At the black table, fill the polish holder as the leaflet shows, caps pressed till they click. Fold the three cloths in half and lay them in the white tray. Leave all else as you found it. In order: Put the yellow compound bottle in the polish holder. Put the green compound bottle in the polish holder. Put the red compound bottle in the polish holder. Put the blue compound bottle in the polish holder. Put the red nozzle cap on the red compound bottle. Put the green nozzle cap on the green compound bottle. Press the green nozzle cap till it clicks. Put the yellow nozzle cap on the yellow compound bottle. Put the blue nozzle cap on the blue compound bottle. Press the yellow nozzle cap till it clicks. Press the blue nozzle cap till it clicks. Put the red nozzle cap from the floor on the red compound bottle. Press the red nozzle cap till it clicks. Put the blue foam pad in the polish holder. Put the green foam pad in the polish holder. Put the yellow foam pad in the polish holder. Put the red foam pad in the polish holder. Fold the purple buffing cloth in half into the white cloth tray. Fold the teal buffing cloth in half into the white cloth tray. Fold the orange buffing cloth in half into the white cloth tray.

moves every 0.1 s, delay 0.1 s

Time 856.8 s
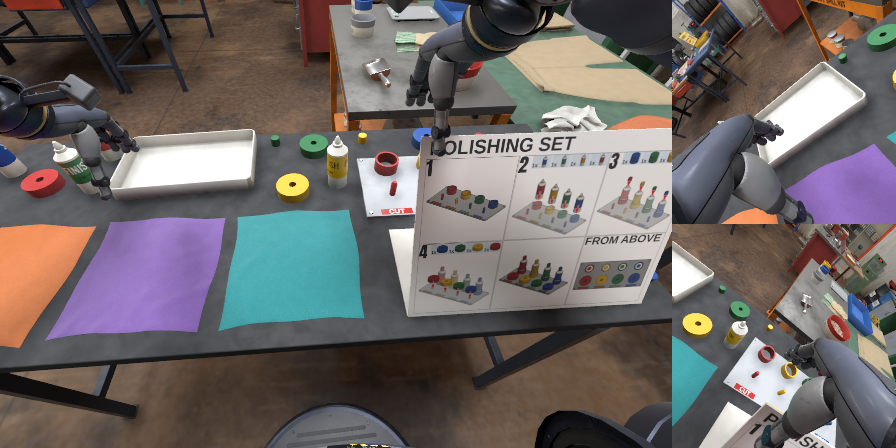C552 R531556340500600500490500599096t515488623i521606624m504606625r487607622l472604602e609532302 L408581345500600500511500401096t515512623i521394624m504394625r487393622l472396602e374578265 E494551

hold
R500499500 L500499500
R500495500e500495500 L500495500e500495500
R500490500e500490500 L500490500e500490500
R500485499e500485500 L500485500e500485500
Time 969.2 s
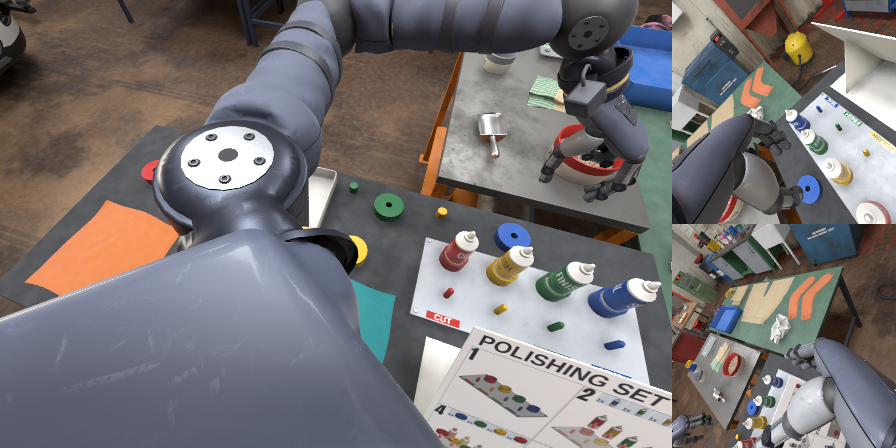C558 R628536203477527594590543509096t515488623i521606624m504606625r487607622l472604602e558546107 L588585322500600500411500546047t514484625i524423625m507422625r490459566l478461559e496551367 E565558

R517467527540506535500
R522469517539507539500
R527472508538508542500
R531478500537507545500
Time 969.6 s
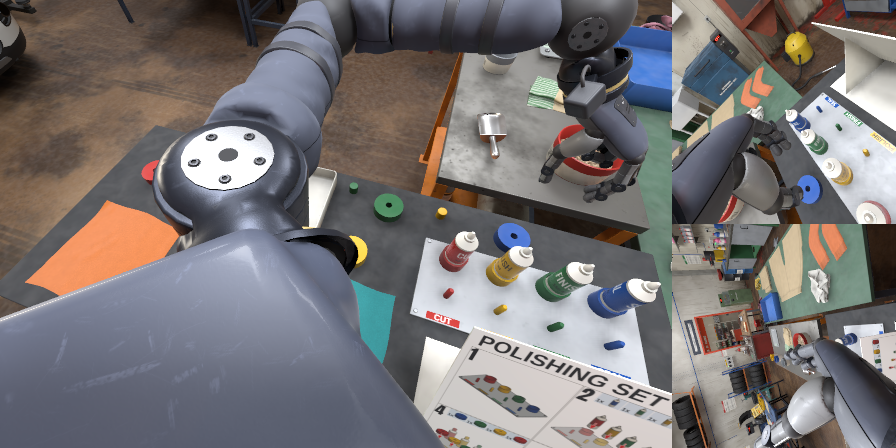C558 R637520213491460591559572537096t515488623i521606624m504606625r487607622l472604602e566547111 L588585322500600500411500546047t514484625i524423625m507422625r490459566l478461559e496551367 E565558

R534484493537507546500
R535491487536506547500
R536497482536505548500
R535501478536505548500
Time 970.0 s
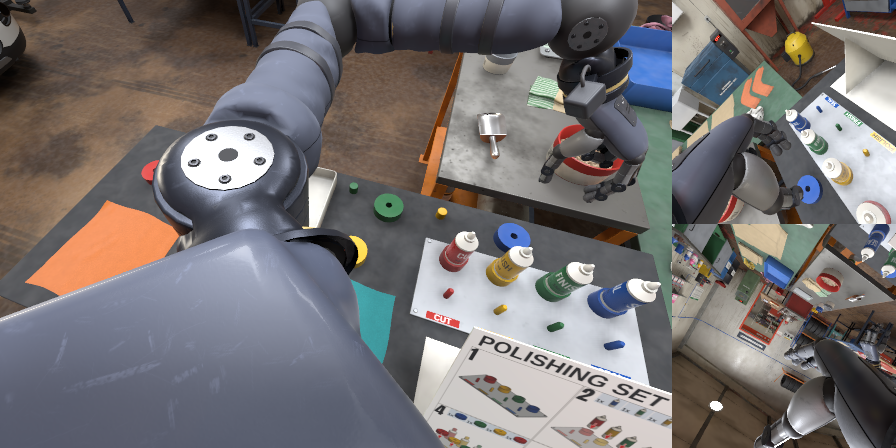C558 R654513208541429558512567573096t515488623i521606624m504606625r487607622l472604602e570547113 L588585322500600500411500546047t514484625i524423625m507422625r490459566l478461559e496551367 E565558

R533507477535505547500
R530511476536504546500
R526513476536504545500
R522514477536504544500
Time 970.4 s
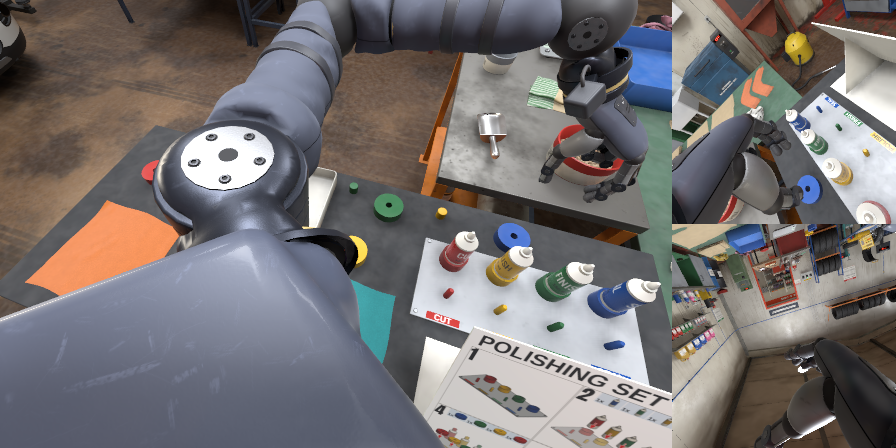C558 R670518196587456520486517598096t515488623i521606624m504606625r487607622l472604602e571548113 L588585322500600500411500546047t514484625i524423625m507422625r490459566l478461559e496551367 E565558

R518515479536504542500
R515515481536504541500
R513514484535504540500
R514512488533505539500
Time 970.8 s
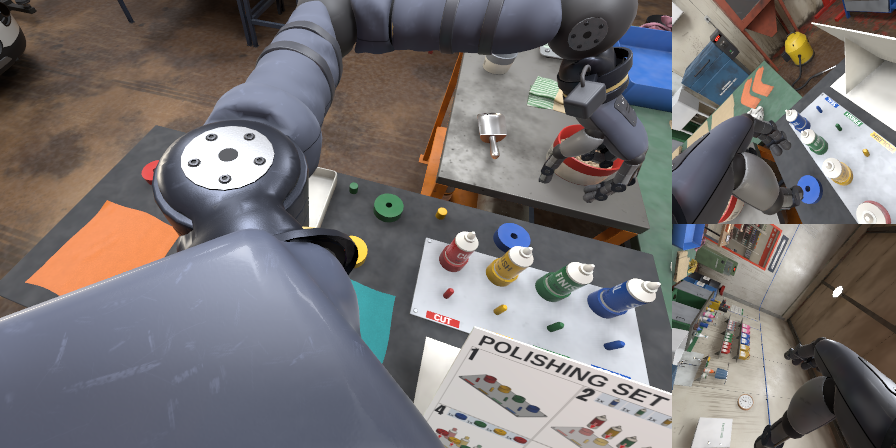C558 R678527187599512505500459591096t515488623i521606624m504606625r487607622l472604602e571548113 L588585322500600500411500546047t514484625i524423625m507422625r490459566l478461559e496551367 E565558

R518510493529506537500
R523508499521506534500
R527507505512504529500
R526507512505502524500
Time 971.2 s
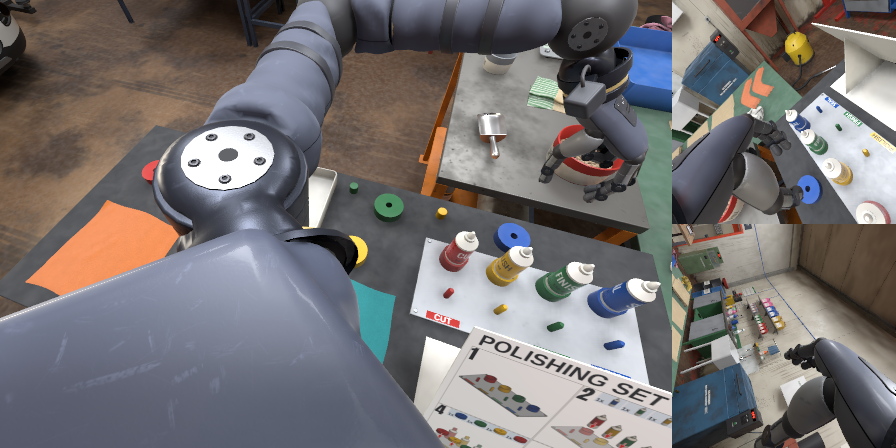C558 R686533185580559510537438569096t515488623i521606624m504606625r487607622l472604602e578548118 L588585322500600500411500546047t514484625i524423625m507422625r490459566l478461559e496551367 E565558

R522509516501499521500e536502534
R516512519499496519500e534504536
R511516523498494518500e530504536
R506517526498492517500e525503536 Le499500500
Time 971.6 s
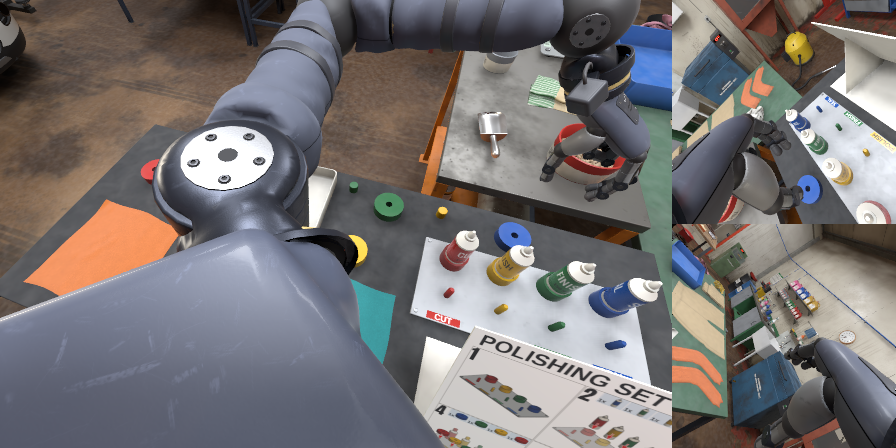C558 R694537193557581514552451570096t515488623i521606624m504606625r487607622l472604602e593548132 L588584322500600500411500546047t514484625i524423625m507422625r490459566l478461559e496551367 E565558

R501518528499490516500e522503535
R496519528500489515500e519504533
R492519529500488515500e516502531
R490517529500487514500e513500530
